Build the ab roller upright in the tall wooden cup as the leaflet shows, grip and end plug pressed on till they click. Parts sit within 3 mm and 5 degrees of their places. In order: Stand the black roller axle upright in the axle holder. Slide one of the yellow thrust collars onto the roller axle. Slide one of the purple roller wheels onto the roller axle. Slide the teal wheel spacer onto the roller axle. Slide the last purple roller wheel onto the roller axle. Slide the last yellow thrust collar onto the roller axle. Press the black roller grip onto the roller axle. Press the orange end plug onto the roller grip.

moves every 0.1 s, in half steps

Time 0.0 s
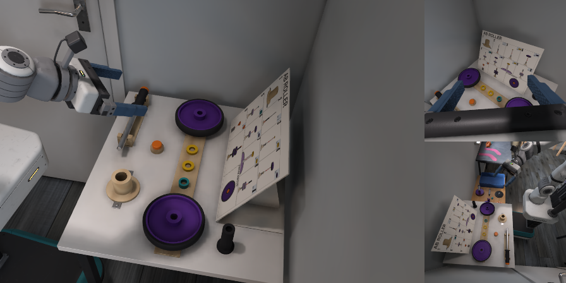C547 R471633399572550548554504416110e346562386

hold
R500504504496496498500
R498510510492492496497
R495520522484484492500
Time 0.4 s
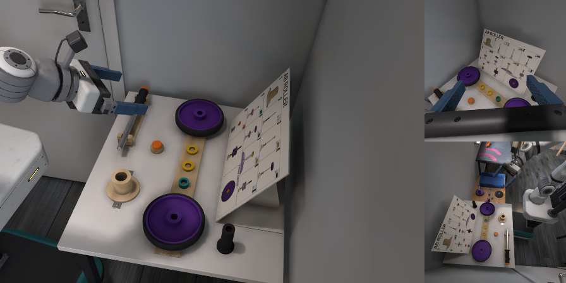C547 R471634400571550549557499418107e347562386

R491530534476474487496
R489540546468464483500
R487550556463458479496
R484554562459452475500
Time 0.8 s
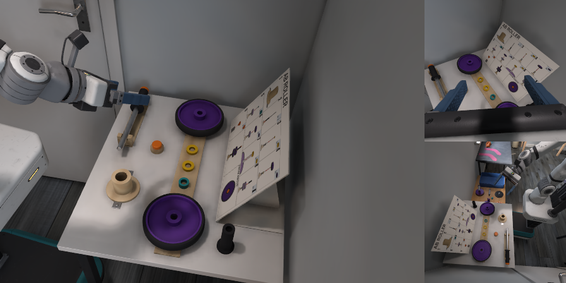C547 R468643411564554554575472440099e351561384

R484556564459448475497
R484556562461446473500
R484558562461446471496
R484556562461446471500
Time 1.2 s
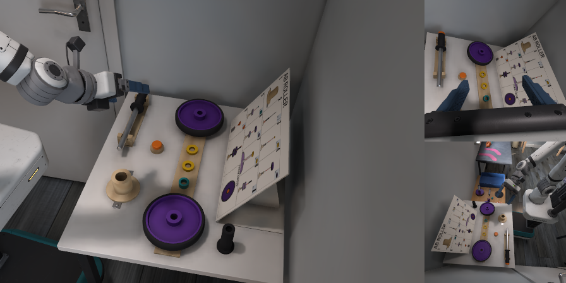C547 R465655424553559560581444483092e361560382

R484556562463446471496
R484556560465444469500
R484556558467444469497
R484554558467444469500
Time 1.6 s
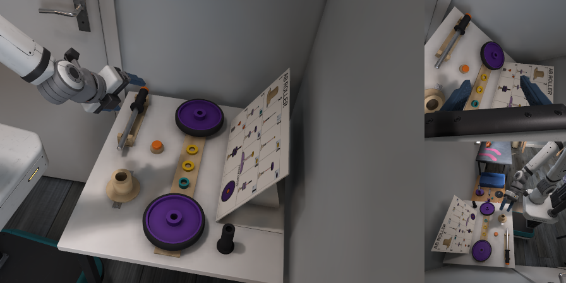C547 R462666435544564563567430524085e373561384

R484554558469444467496
R484554558471442467500
R486554558471442467497
R486552558473442465500
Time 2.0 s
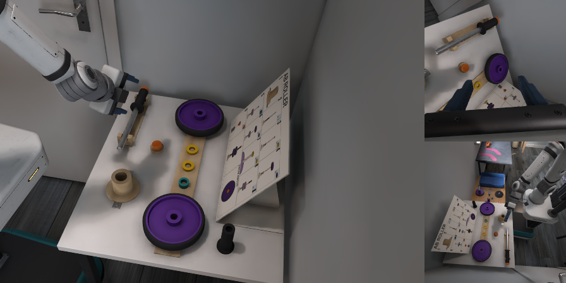C547 R458679449532570564526429565078e386563390

R484552558475442465496
R485552556477442465500
R487552556477442465497
R487552556479442463500
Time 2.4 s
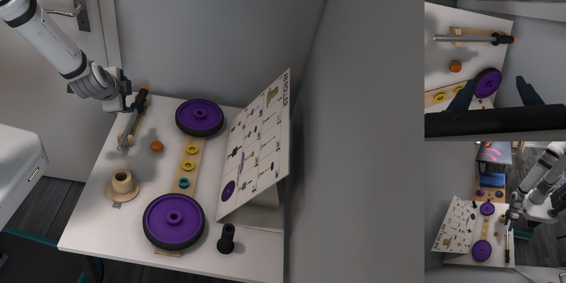C547 R455691461523574563478441578071e397567399

R487550556479442463496
R487552554481440463500
R489552554481440463497
R489552554483440464500
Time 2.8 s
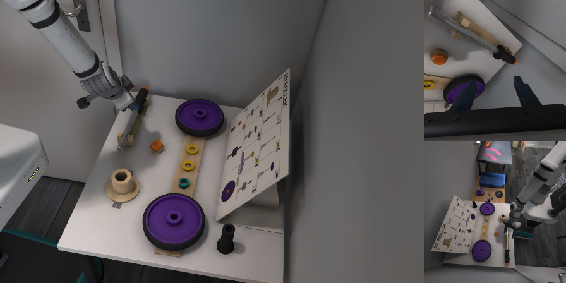C547 R452702473516578561433464565064e405573410

R489550556485440462497
R489552554485442462500
R489554552485442464500
R489554546487448468500
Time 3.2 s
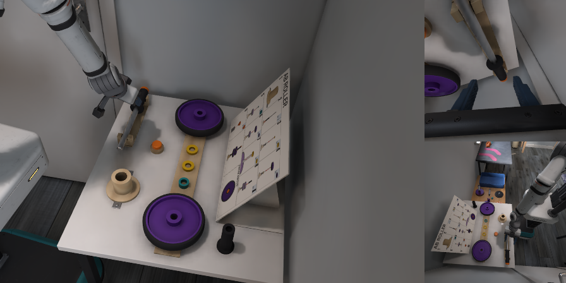C547 R450713484512580558406491532061e411581422

R491552538489456474497
R493552528492472486500
R496550518494486498500
R498538508
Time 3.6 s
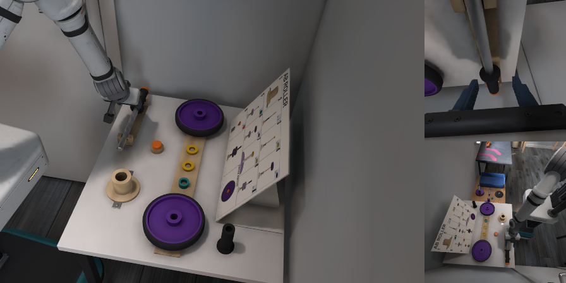C547 R448724490508583555401500515058e416589430

hold
R498502500
hold
R500500500500500500497
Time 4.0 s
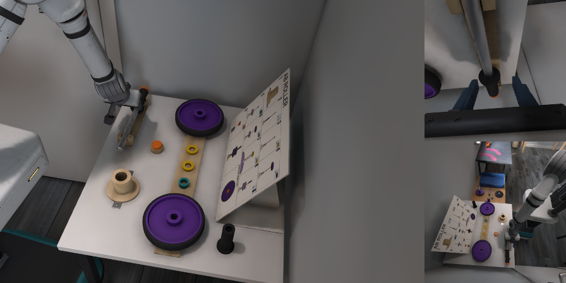C547 R448725490509583555401500515058e417590432

R508504500500500500497
R520514505
R522528505500498500489
R514540504500498500479
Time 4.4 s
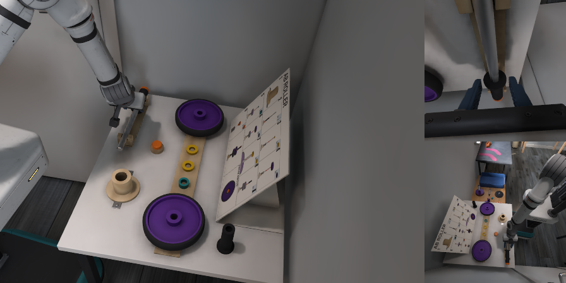C547 R452730491508583555401500514042e420593433

R504544500
R502540500
R500528500
hold
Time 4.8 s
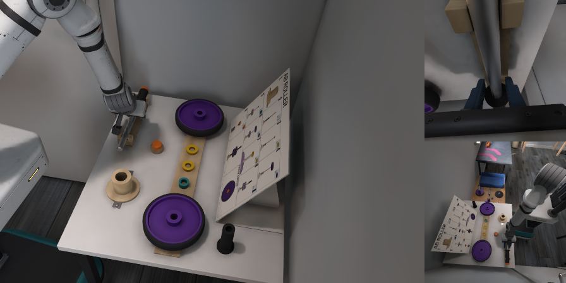C547 R452737491508583555401500514034e424600436

R500502500
R500500500500500500466
hold
hold
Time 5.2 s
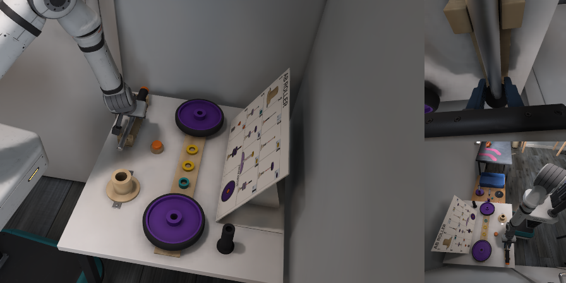C547 R452737491508583555401500514030e424600436

hold
hold
hold
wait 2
R502482500
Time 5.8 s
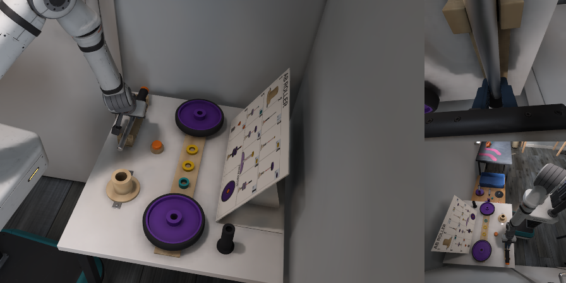C547 R452737491508583555401500514017e424600436

R500466500
R500450498496498502500
R496448496490494504500
R498446496486492506500
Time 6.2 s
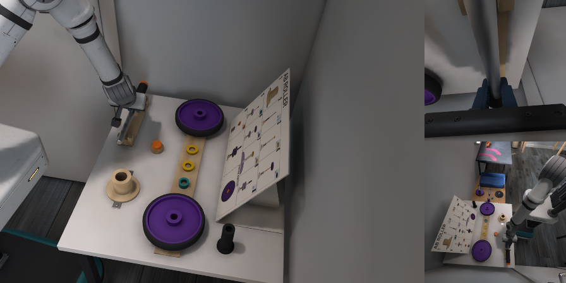C547 R452729490506585552401499512017e420593433

R498448494484490506500
R500452490480490503500
R498454486478490501500
R499454480476488501500
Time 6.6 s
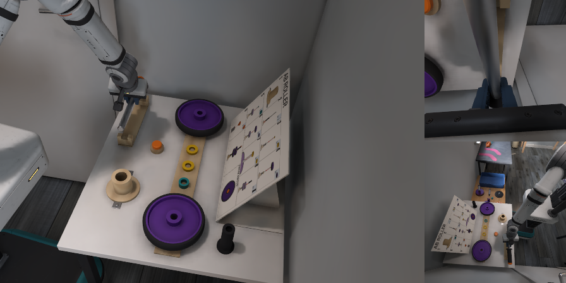C547 R451718489500592540400498505017e414587429

R501454474472486499500
R503452464464484497500
R503450454456480493500
R505450444454478489500
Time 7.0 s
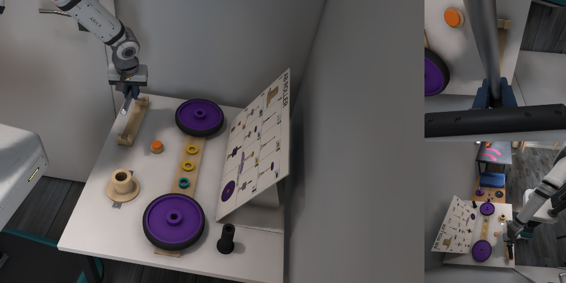C547 R451708482498599516400500493017e408581426

R508454440452478487500
R508460438452478487500
R510466438452478485500
R510470436454478483500
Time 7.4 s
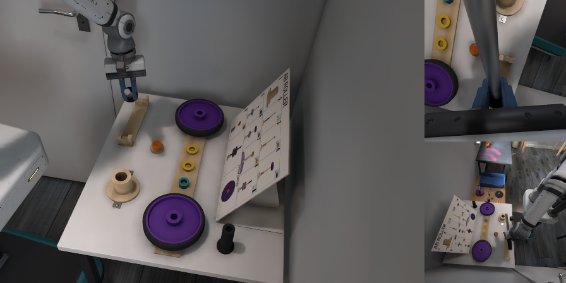C547 R453700469509598483403505477017e403579426

R508472434454478483500
R508474434454478483500
R510474434452478483500
R510474436452478483500
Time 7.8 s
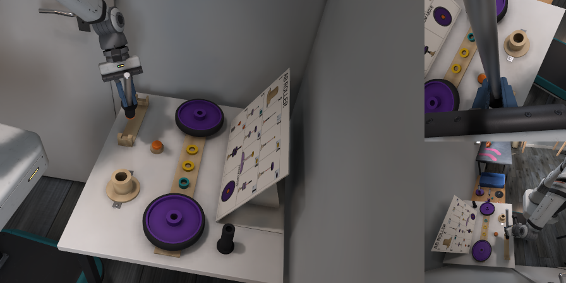C547 R456694456526586455409507460017e400578428

R508474438454478483500
R508474442456478485500
R505474446460480485500
R505480458468484489500
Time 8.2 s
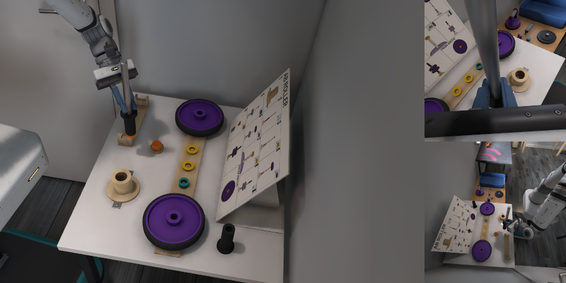C547 R458689443544564437417503445017e398579430

R503486472478490493500
R500494486488496496500
R500498494496498498500
hold
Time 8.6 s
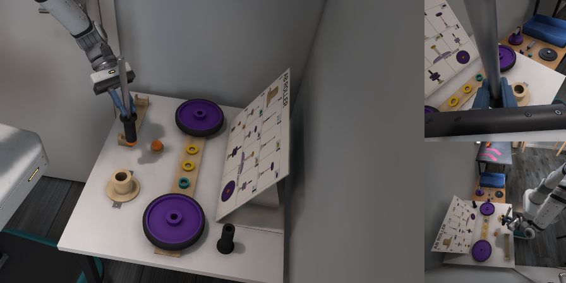C547 R458687440550556434420500440017e398580431

hold
R495500480
R491504458
R486506430
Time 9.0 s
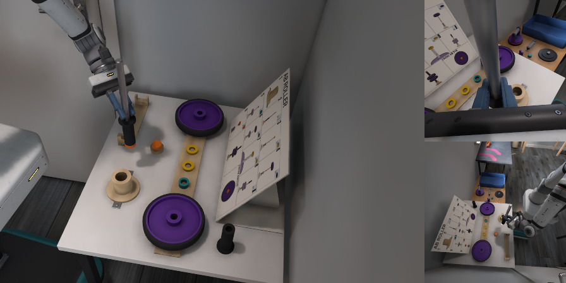C547 R458687435550556434420501440017e398578429

R484510416
R482512412
R484518420500500502500
R489526450
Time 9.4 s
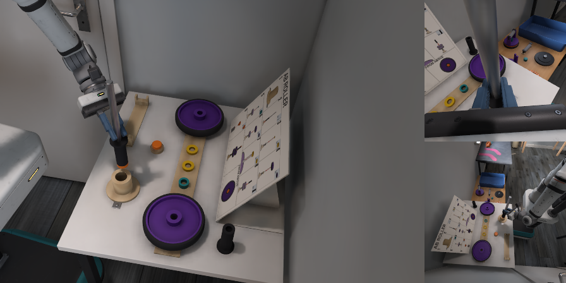C547 R455690418550556434420500440017e398575422

R495532478
R498530496
R500522500
R500518500
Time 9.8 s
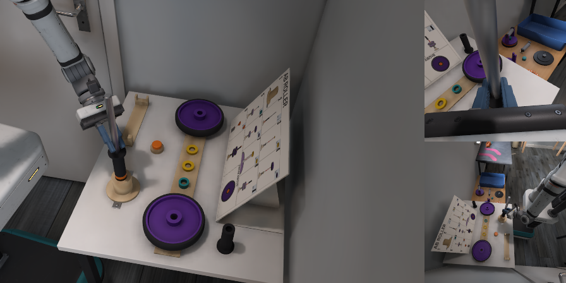C547 R454697415549556434420500440017e401577425

R500518500
R500528500
R500540500
R500546500
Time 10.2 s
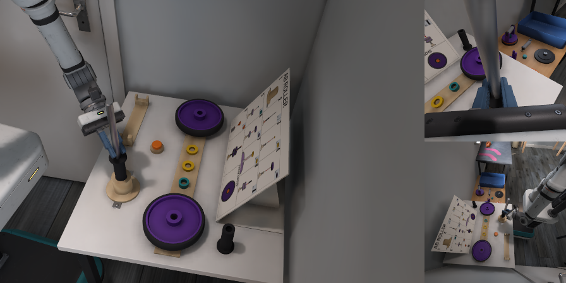C547 R454703415549556434420500440017e405582429

R500544502
R498532500
R498520500
R498510500
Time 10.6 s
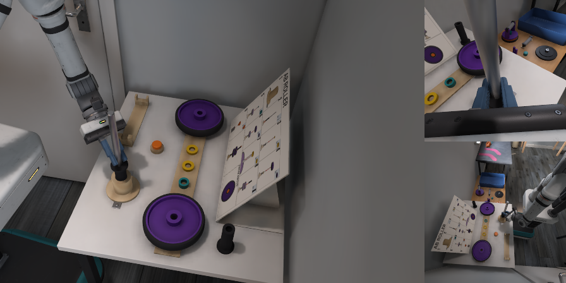C547 R454710415549556434420500440017e409587434

hold
hold
R500500500502500500523
hold
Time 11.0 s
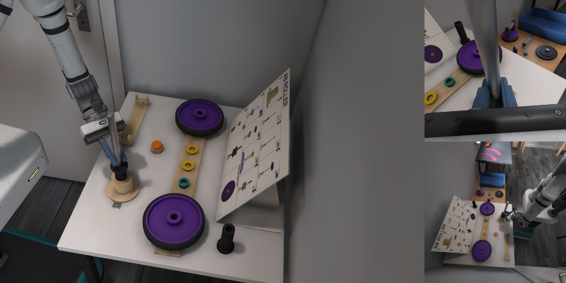C547 R454711415550556434420500440017e409587434

hold
hold
R500500500
hold
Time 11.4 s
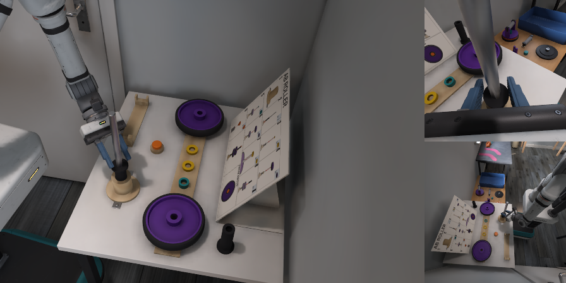C547 R454711415549557434420500440040e409587434

R494498510
R481492526
R469486549500498500509
R458480571500496500500
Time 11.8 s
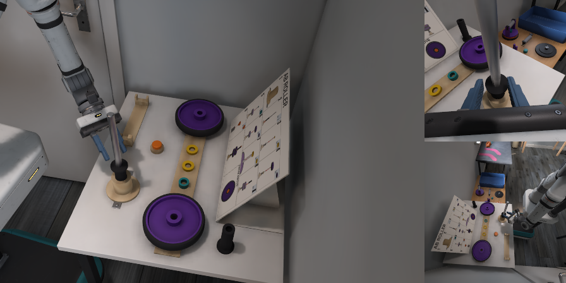C547 R449709422550557435420500439045e405586436

R484486570500488502515
R535500545502474506500
R577512522504466510500
R590520514506462510500
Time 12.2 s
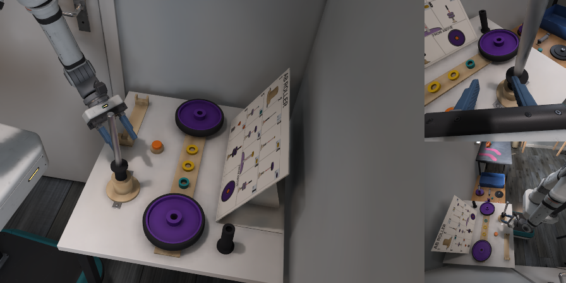C547 R458709431558560446433498426055e403586437

R590526516506460508504
R588530516506460508500
R588532514506460508500
R586532514504460508500
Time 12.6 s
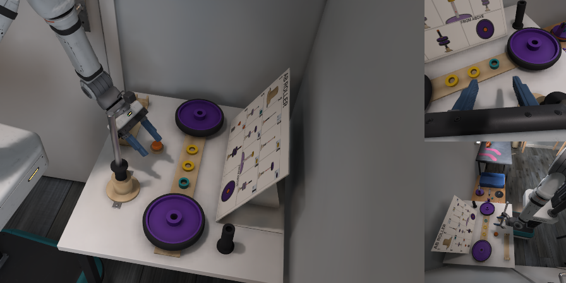C547 R476715435567566466457498410059e413588432

R584534516504460508500
R584536516506460508500
R584542514506462508500
R582552514506462508500
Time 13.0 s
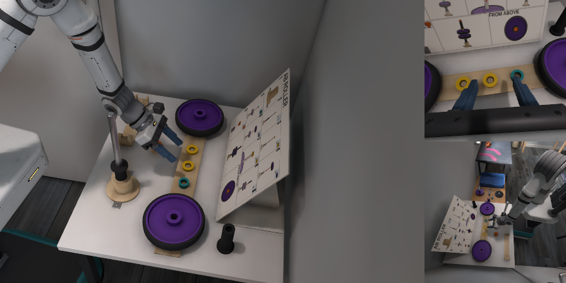C547 R491722438570570485480498402059e424593427

R564558514504468506500
R538556507504480504500
R516540502502490502500
R506520500
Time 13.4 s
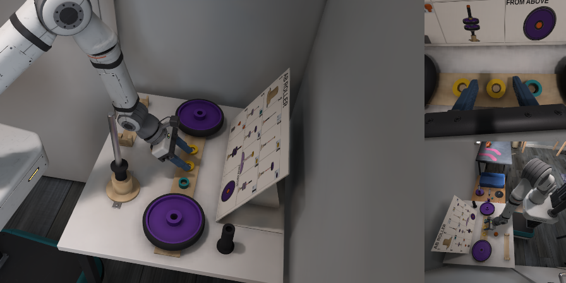C547 R501733439569573497496500400059e434602425

hold
hold
hold
R502512500500500500493
R504524500500500500489
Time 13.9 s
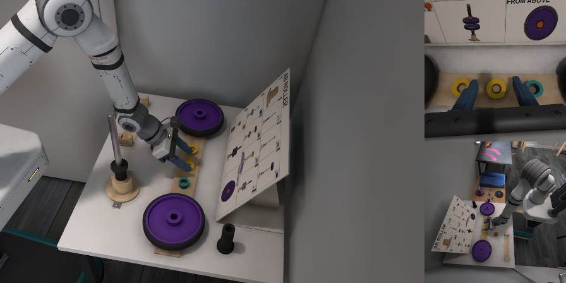C547 R501734440569572498496500400059e435603425

R502528500
R500524500
R498514500
hold
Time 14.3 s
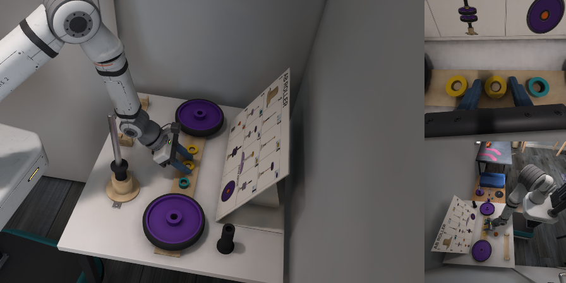C547 R501740439569572498496500400048e438607426

hold
R500500500500500500460
R500500500500500500460
R500500500500500500460
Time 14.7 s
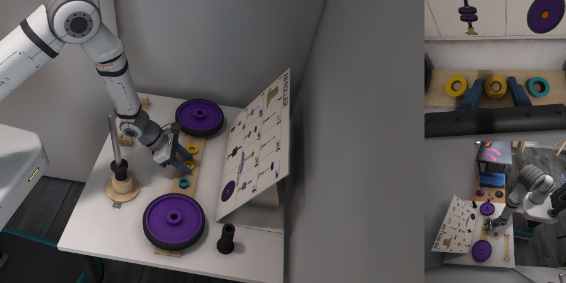C547 R501740440569572498496500400042e438607426

R500498500500500500460
R500500500500500500462
hold
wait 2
R500486498
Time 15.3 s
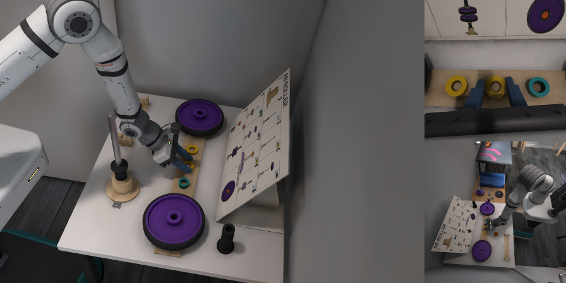C547 R501739440569572498496500400037e438607426

R500470498
R498448498500502500500
R492432498500504500500
R482414498500510500500
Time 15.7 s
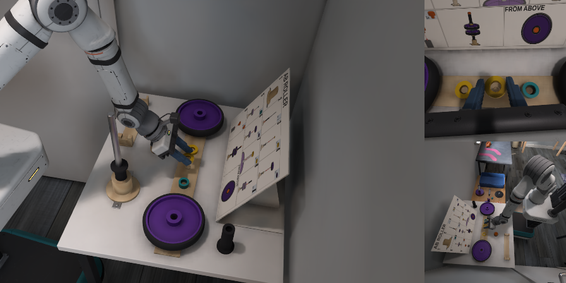C547 R500728439569572496494500400037e433599424

R468404493500514500500
R456402493500520500500
R448406489498524500500
R446410489498526500500
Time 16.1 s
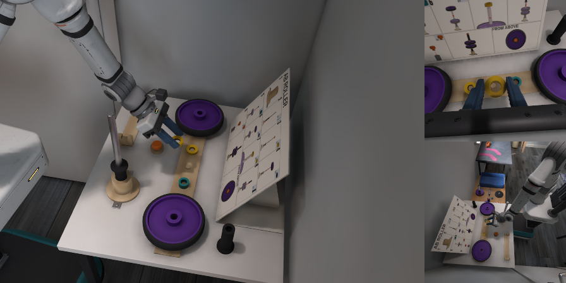C547 R491707437568572486480500402037e417584420

R444410489500528500500
R444408489500528502500
R444408489498528502500
R444408489498528500500
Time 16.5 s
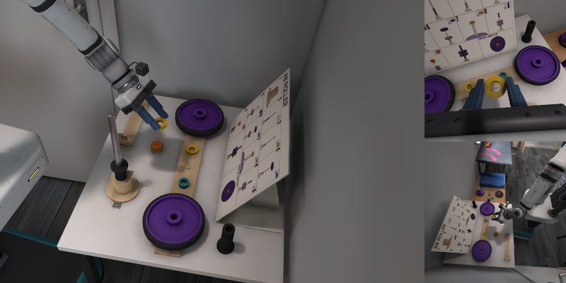C547 R479688435563573473461500408037e401572413

R444410489498528500500
R442408488500528500500
R442410484500528500500
R441414474498530500500
